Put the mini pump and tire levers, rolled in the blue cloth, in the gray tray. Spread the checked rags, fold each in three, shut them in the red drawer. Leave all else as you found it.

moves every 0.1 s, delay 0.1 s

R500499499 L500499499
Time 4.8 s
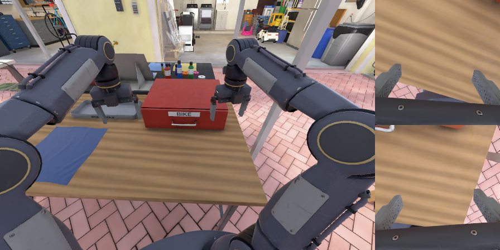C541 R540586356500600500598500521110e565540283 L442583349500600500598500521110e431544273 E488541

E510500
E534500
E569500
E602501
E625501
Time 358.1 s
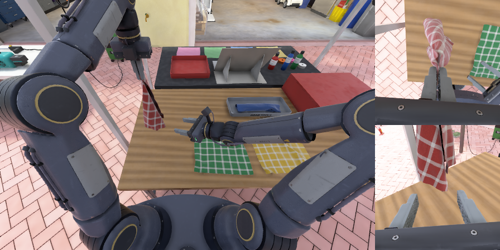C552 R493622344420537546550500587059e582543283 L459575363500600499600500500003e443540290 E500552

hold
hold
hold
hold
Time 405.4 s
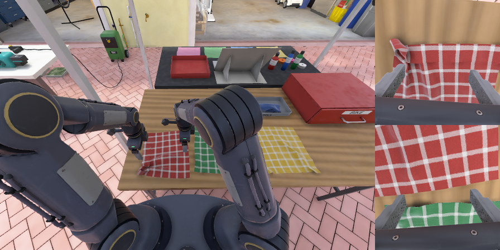C552 R499656343500600500500500600099e518546287 L447652331500600500500500600099e441535278 E500552

R498515508e491511511 L506518524500497501500
R498517509500500500491e490512512 L506521527500496500500
R498518508e492512512 L505522523501496500500
R498517506e494511512 L505521517501496500500
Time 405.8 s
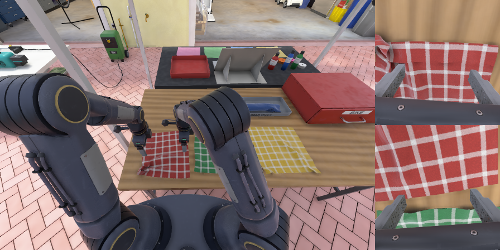C552 R498662346500600500500500600098e515550291 L449658339500600499496501600099e447540289 E500552

R498515505e495510510 L504520510
R498514503e495509509 L503518506
R499513502e496509508 L502517502
R499512502e496508507 L502515501
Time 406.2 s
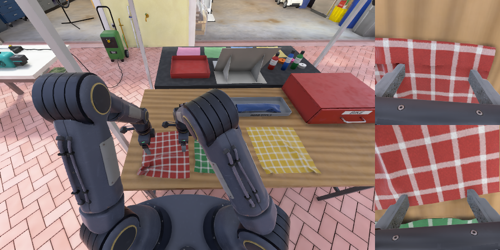C552 R497669348500600500500500600090e513555295 L451667345500600500493500600099e450545298 E500552

R500509501 L502512500
R500506500 L501507500
hold
hold
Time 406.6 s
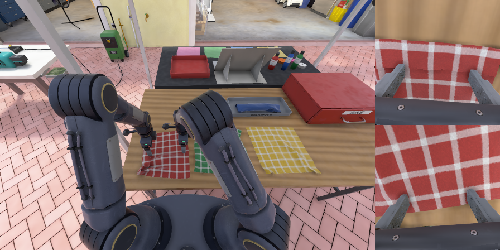C552 R497673349500600500500500600090e511557297 L451672345500600500493500600099e451548302 E500552

hold
L501500499
hold
hold
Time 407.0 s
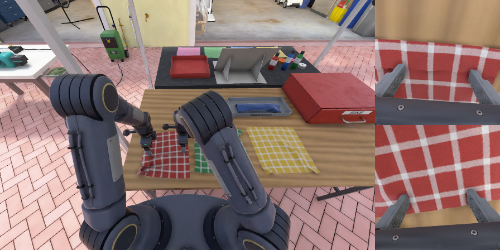C552 R497673349500600500500500600090e511557297 L451673345500600500493500600099e451548303 E500552

R500500499 L500500499
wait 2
R501500499 L501500499
R501501499
L500501499
hold
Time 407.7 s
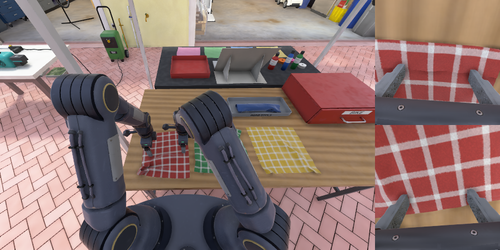C552 R497673349500600500500500600090e511557297 L451673345500600500493500600099e451548303 E500552

L496500499
L493500499
L490500499
L490500498
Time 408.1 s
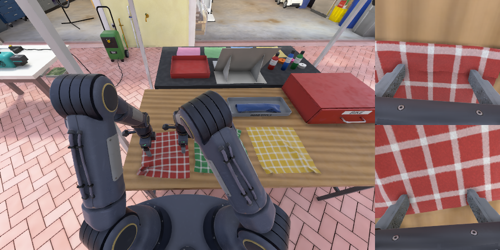C552 R497674349500600500500500600090e511557297 L450673345500600500493500600099e450548303 E500552

L489500498
L489500498
L489500498
R501499499 L489500498
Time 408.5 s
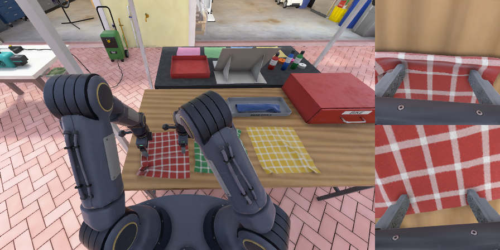C552 R497674349500600500500500600090e511557297 L445673345500600500493500600099e447548303 E500552

L490500498
R501500499 L490500499
L490500499
L490500498
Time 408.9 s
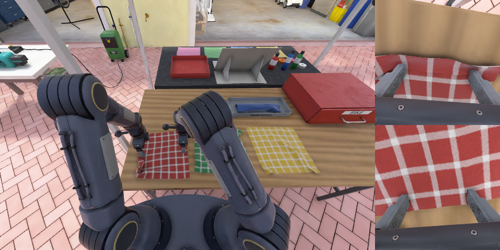C552 R497673349500600500500500600090e511557297 L441673345500600500493500600099e445548303 E500552

L490500498
L489500498
L489500499
L489500498
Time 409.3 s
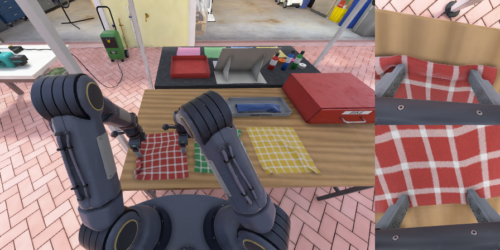C552 R497673349500600500500500600090e511557297 L437673344500600500493500600099e442548302 E500552

L490500498
L489500498
L489500499
L490500498
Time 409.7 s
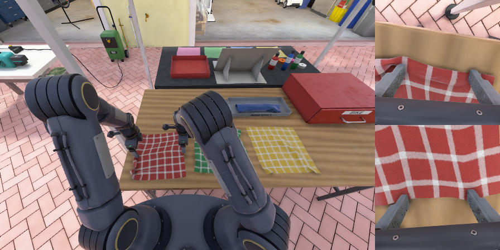C552 R497673349500600500500500600090e511557297 L433673344500600500493500600098e440548302 E500552

L493500499
hold
hold
hold
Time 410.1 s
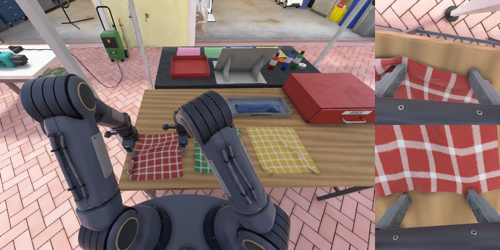C552 R497673349500600500500500600090e511557297 L430673344500600500493500600099e438549302 E500552

hold
R500496500 L501496499
R499493499500501500500 L502492499
R498491499 L504489500
R495491498 L506490501501500501497
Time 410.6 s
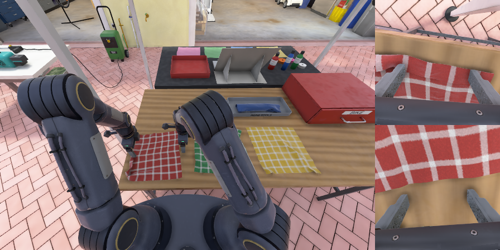C552 R496672349500600500501500600090e512557297 L430672344500600500493500600099e438548301 E500552

R488494499 L511493503500502501500
R481497498 L516497505500504500493
R478500498 L518499506500505500500
R477500498 L519500506500505500500
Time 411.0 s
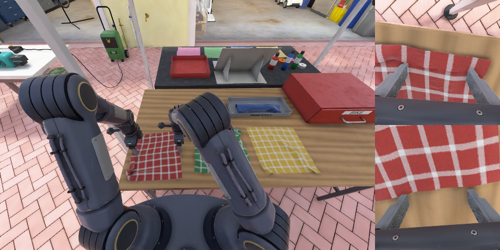C552 R491670349500600500501500600090e510557295 L435670345499600500496500600092e441547300 E500552

R484501498 L514501505
R491502499 L508502503500502500500
R497505500 L504505502
R499507499 L503507501
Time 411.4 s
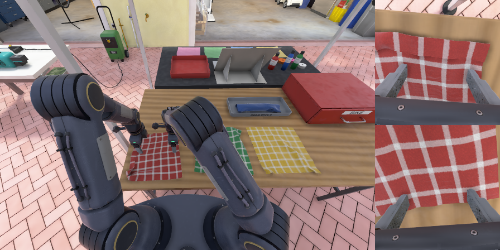C552 R484671348500600500501500600090e506559294 L439670347499600500501500600092e444548302 E500552

R500507499 L502507501
R500505499 L501505500
R501503499
hold
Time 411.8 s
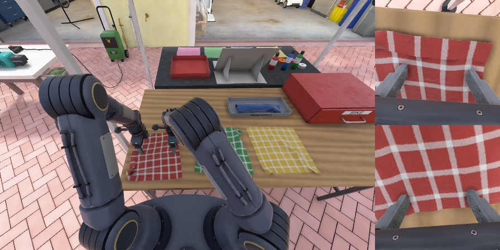C552 R484673348500600500501500600090e505561296 L440673348499600500501500600092e444549304 E500552

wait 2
R501501499
R501502499
L501500499500500500497
hold
R501503499
R503503499
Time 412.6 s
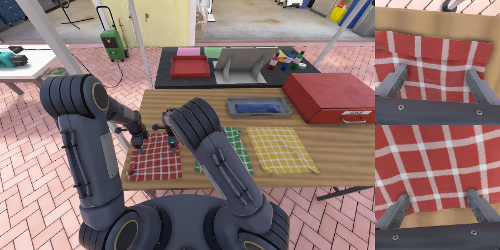C552 R484674349500600500501500600090e505561296 L440674348499600500501500600092e444550304 E500552

R506502499
R509502499
R511502499500500500500
R511502498
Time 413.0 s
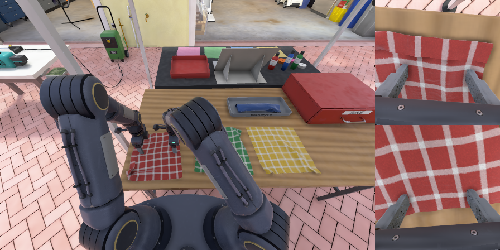C552 R485674349500600500501500600090e506560296 L440674348499600500501500600089e444550304 E500552

R511502498
R511502499
R511502499
R511503499
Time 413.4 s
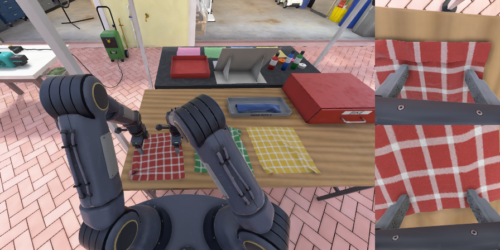C552 R489674348500600500501500600090e508559297 L440674348499600500501500600089e444550304 E500552

R511502499
R512502499
R512502499
R512503498 L500499499
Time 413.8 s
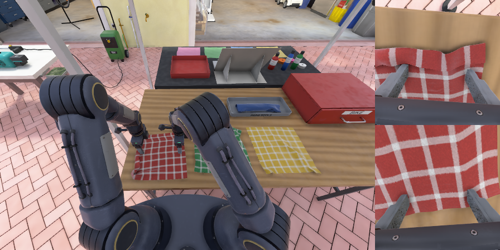C552 R492674349500600500501500600090e510558297 L440674348499600500501500600089e444550304 E500552

R512502498
R512502498
R511503499
R509503499
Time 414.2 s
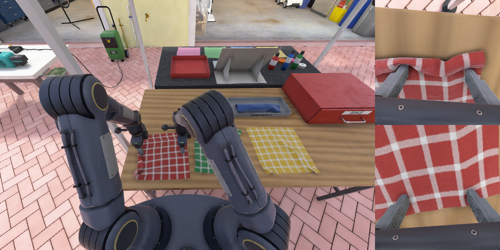C552 R496674348500600500501500600090e512557298 L440674348499600500501500600089e444550304 E500552

hold
hold
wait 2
L499499499
L497499499
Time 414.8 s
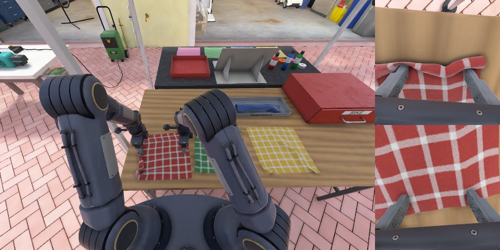C552 R498674348500600500501500600090e513557298 L440673348499600500501500600089e444550304 E500552

L494499499
L493499500
L492499500
L492499499
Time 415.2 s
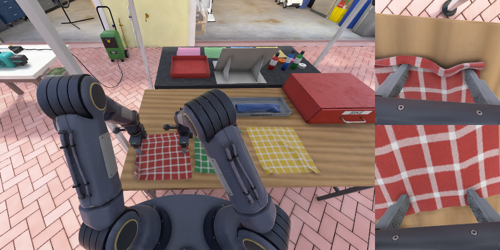C552 R498674348500600500501500600090e513557298 L438673348499600500501500600089e443550304 E500552

L491500499
L491500499
L492499499501500500500
L492499499
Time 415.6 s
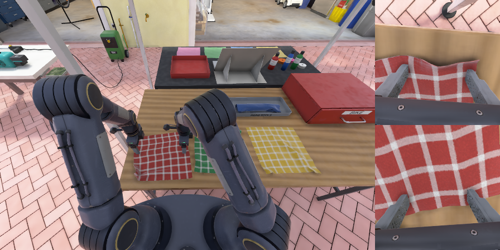C552 R498674348500600500501500600090e513557298 L434673348500600500501500600089e441550304 E500552

L492499499
L492499500500500500500
L492500499
L492500499
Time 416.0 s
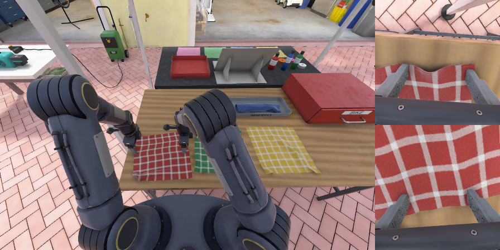C552 R498674348500600500501500600090e513557298 L430673348500600501500499600089e438550304 E500552

L494499499
L495499500
hold
hold
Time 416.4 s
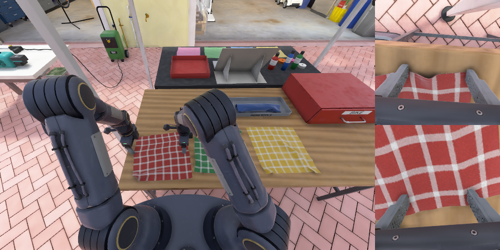C552 R498674348500600500501500600090e513557298 L427673348500600501500499600089e437550304 E500552

hold
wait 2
L502499499
hold
hold
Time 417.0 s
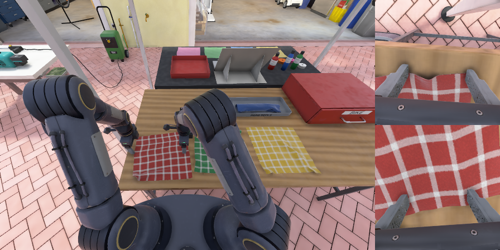C552 R498674348500600500501500600090e513557298 L428673348500600501500499600089e437550304 E500552

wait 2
R503499499 L501495499
R503495499500500500497 L501492499
R502491499 L501489499
R500490499501499500483 L502490499500499500484
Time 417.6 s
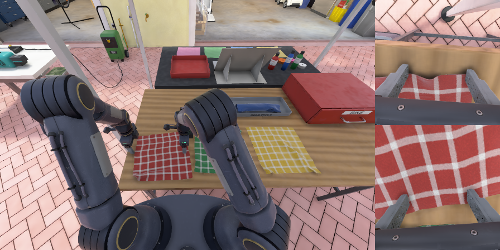C552 R498673348500600500501500600090e514556298 L428672348500600500500500600089e437549302 E500552

R498492499500497500500 L507493496500497500500
R495496499500495500481 L514496492500494500468
R493498500500493500500 L522498488500493500500
R490499500500493500483 L526499486500493500470
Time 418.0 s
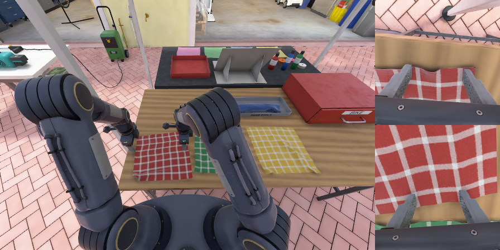C552 R497670348500600500497500600059e514555296 L430669346500600500496500600072e439547300 E500552

R491499501500493500500 L523499488500494500500
R494500500500494500500 L517500491500494500500
R498504500500496500500 L509504495
R500508499 L504508497
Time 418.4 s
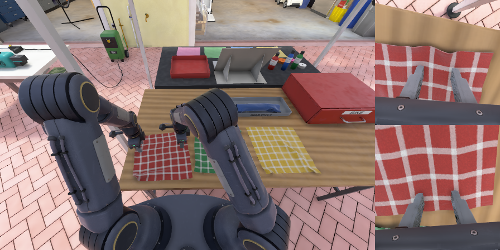C552 R493670349500600500487500599042e513556297 L439669342500600500487500599042e444545298 E500552

R500510499 L501509499
R500508499 L501508499
L500504500500500500500
R501501499 L500501499
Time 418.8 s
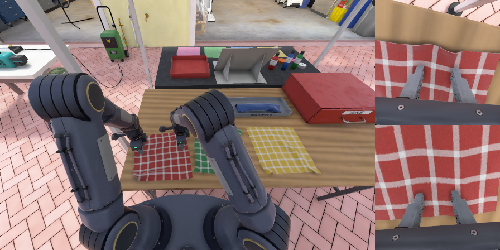C552 R493674349500600500486500599042e513558299 L440673341500600500486500599042e445547301 E500552

hold
hold
L501500499
R501502499 L501502499
L501503499
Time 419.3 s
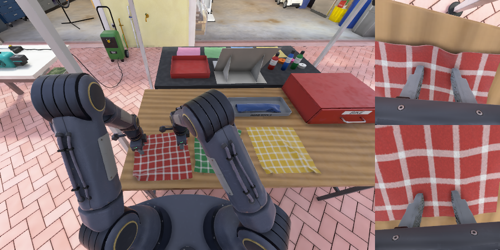C552 R493674349500600500486500599042e513558299 L440673341500600500486500599042e445547301 E500552

R501503499 L501503499
L501504500
hold
L501503499
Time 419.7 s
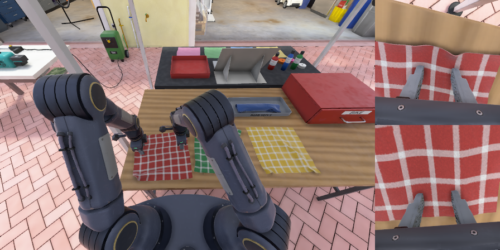C552 R493674349500600500486500599042e513558299 L440674342500600500486500599042e445548302 E500552

hold
R501503499500500500494 L500503499500500500495
hold
L501502499
hold
R501503499
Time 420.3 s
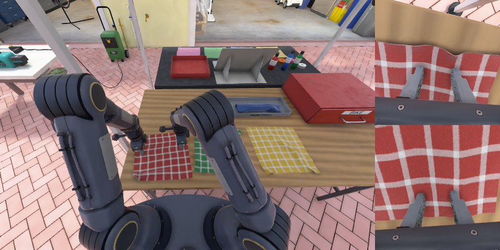C552 R493674349500600500486500599036e513558299 L439674342500600500486500599042e445548302 E500552

L500503499
R501503499500500500496 L500503499500500500495
hold
hold
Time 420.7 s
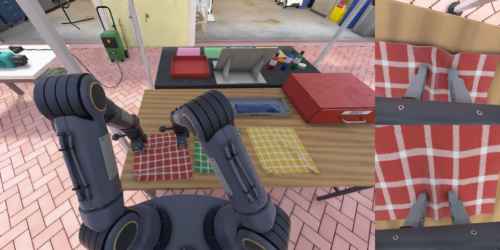C552 R493674349500600500486500599032e513558299 L439674342500600500486500599033e445548302 E500552

hold
R501503499500500500496 L501502499500500500496
hold
L500503499
hold
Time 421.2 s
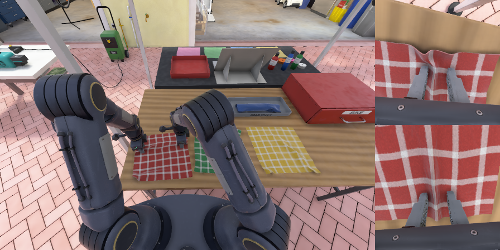C552 R493674349500600500486500599029e513558299 L440674342500600500486500599029e445548302 E500552

R501503499500500500495 L500503499500500500495
hold
hold
hold
R501503499500500500496 L500503498500500500496
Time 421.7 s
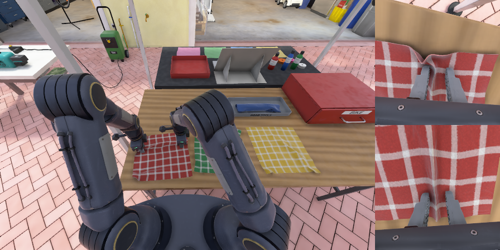C552 R493674349500600500486500599024e513558299 L439674342500600500486500599024e445548302 E500552

hold
hold
hold
R501503498500501500495 L501502498500500500495
hold
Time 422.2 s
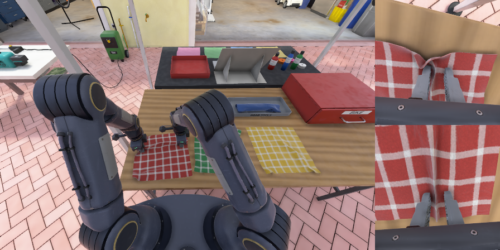C552 R493674349500600500486500599020e513558299 L439674342500600500486500599020e445548302 E500552

R501503499500500500500 L500503499
hold
R501503499500500500496 L500503499499500500496
hold
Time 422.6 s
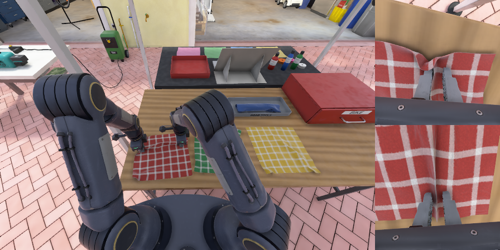C552 R493674349500600500486500599012e513558299 L440674342500600500486500599013e445548302 E500552

hold
hold
R501504498500500500496 L500503498500499500496
hold
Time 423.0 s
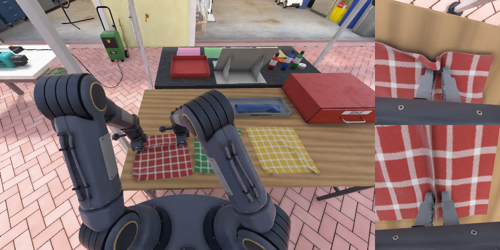C552 R493674349500600500486500599007e513558299 L439674342500600500486500599009e445548302 E500552

R501503499 L501503499500500500500
hold
R501503499500500500497 L500503499500500500497
hold
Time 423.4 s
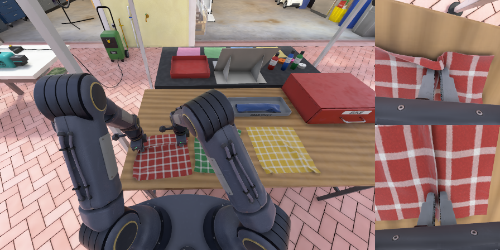C552 R493674349500600500486500599002e513558299 L440674342500600500486500599004e445548302 E500552

R501503499500500500505 L500503499500500500503
hold
R501503499500500500495 L501502499500500500495
hold
L500503499
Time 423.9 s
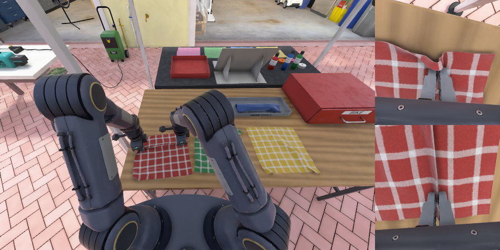C552 R493674349500600500486500599004e513558299 L440674342500600500486500599004e445548302 E500552

hold
hold
hold
hold
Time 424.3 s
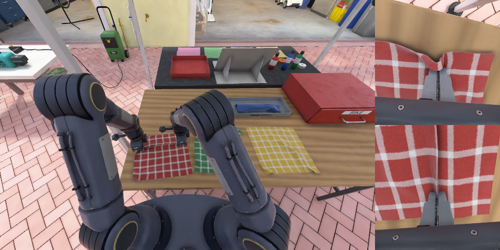C552 R493674349500600500486500599002e513558299 L439674342500600500486500599002e445548302 E500552

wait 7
R501501499 L500500499
R501498499 L500497499
R501493498 L500492498
R501488497 L501487496
R501484496 L501483496
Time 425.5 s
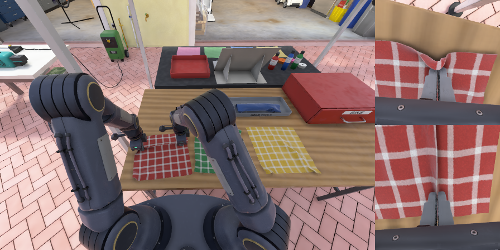C552 R493672348500600500486500599002e513557298 L439672341500600500486500599002e445547300 E500552

R501482495 L501482495
R502480494 L501480494
R502478491 L502478492
R502477490 L502477490
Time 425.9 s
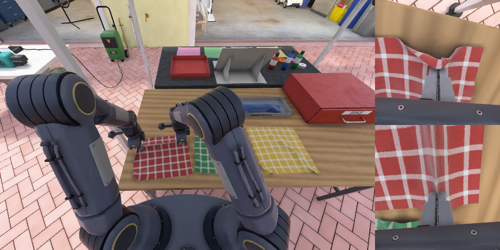C552 R494665347500600500486500599002e515553294 L440664339500600500486500599002e444543294 E500552

R502479489 L502479488
R503481488 L503481487
R503483486 L503483486
R503484484e504489484 L503484484
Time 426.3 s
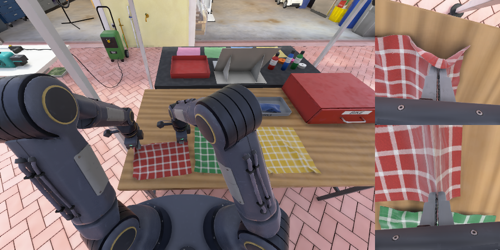C552 R494656342500600500486500599002e519547289 L440656335500600500486500599002e443538285 E500552

R503486483 L503485484
R502488485 L503488485
R502492489 L502493489
R502496494 L501496494
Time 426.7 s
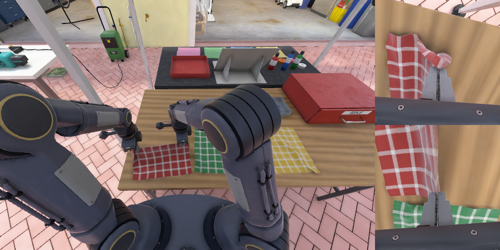C552 R495651337500600500486500599002e521543282 L441651329500600500486500599002e440535276 E500552

hold
hold
R500500499 L501500499
hold
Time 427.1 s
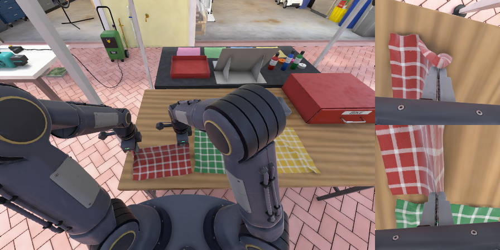C552 R495650336500600500486500599002e522542281 L441650328500600500486500599002e439534274 E500552

hold
hold
hold
hold
